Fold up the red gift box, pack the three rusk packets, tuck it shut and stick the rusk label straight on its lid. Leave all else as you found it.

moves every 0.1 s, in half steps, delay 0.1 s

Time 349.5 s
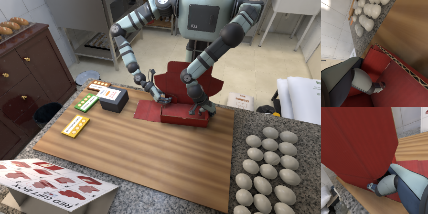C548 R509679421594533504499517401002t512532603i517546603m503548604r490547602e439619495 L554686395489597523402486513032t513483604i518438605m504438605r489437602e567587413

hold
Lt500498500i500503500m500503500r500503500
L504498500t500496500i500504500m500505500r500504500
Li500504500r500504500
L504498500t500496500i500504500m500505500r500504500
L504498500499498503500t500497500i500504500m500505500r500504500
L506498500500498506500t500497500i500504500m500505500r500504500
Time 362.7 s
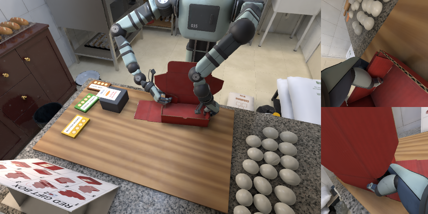C548 R510679421594533505499517401002t513532603i516545603m504548604r490547601e439619495 L557684395481595523403479510008t512472605i518451607m503451606r489452603e574582409

L499516503501500497500t506461476i498523487m501511493r501508497
L499520503t507460472i498525485m501512493r501507497
hold
L501518502i498524486r501507497
hold
Lr501506498
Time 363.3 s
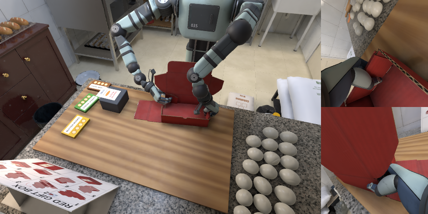C548 R509679421594533504499516401002t513532603i516546603m504548604r490547601e439619495 L557685395484596523402481511003t512469604i517453605m504453604r489453602e572583410

L501516502
R499504503503500501500 L502508504501500502500
R499500503500500500500 L505502502
R501498502500504500500 L507500497500502500500
R504498500500508500500 L509498490500506500500
R514498496500512500500 L509498475500510500500
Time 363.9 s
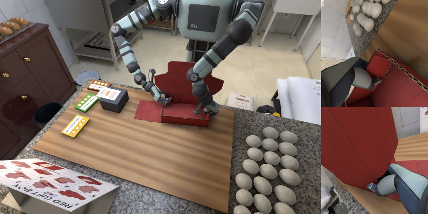C548 R510679421595533502497516401002t512532603i516546603m504548604r490547602e439619496 L557685394485596523403481513003t513469604i517453605m504453604r489454602e572583410

R520498492503516501500 L510498461501514502500
R524498490503516501500 L508498458501516502500
R523498493500516500500 L507498458498516501500
R523500493500518500500 L505498461498514501500
R521500493502516499500 L505498465500514500500
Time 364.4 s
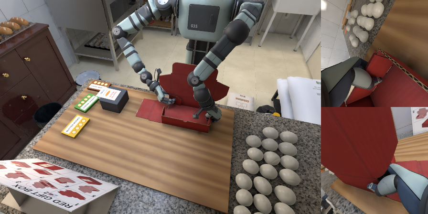C548 R515679418594533489484515403002t512532603i516546603m504548604r490547602e440622496 L558685385488596525405481527003t513469604i517453605m504453604r489454602e570584411

R514500496502510499500 L506498478
L505498491499502503500
hold
hold
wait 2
B500501499
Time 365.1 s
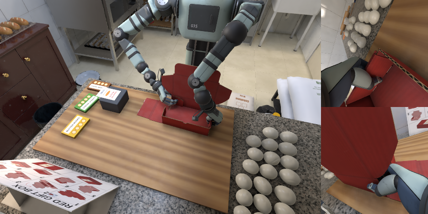C548 R518679417593532484478516404002t512532603i516546603m504548604r490547602e441625496 L558685381490596526407481532003t513469604i517453605m504453604r489453602e569585412

B499502499
B499504498
B499504498
B498505497
B498506497
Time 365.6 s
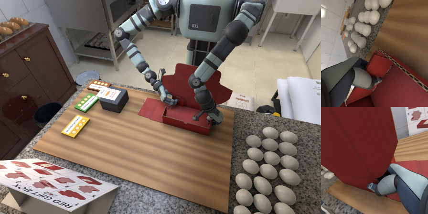C548 R519679417593532483477516404002t512532603i516546603m504548604r490547602e443625496 L559685381490596526407481533003t513469604i517453605m504453604r489454602e570585412

B498507496
B498507496
B498508496
B498508496
B497509495
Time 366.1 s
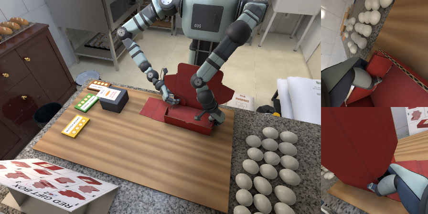C548 R521679418593532482476515404002t512532603i516546603m504548604r490547602e446625498 L561685381490596526408481534003t513469604i517453605m504453604r489453602e572585411

B497509495
L504498500 B497510494
B497510494
B497510494
B497510495
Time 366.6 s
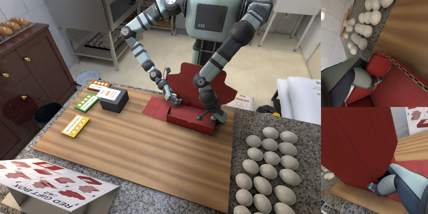C548 R525679418592532479473515405002t512532603i516546603m504548604r490547602e453625501 L564685381491596526409481536003t513469604i517453605m504453604r489453602e576585411

B497510495
B497510494
B497510494
B497510494
Rt508536476i500480489r500495498 B497510495
